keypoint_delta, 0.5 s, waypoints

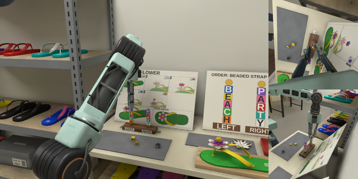R -26 369 1062, 0 100 0, -16 0 99, 23. Base. Camera 502, -1 27 96, 100 3 0

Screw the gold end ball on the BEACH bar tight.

R500500500524500511478499489 B500500500
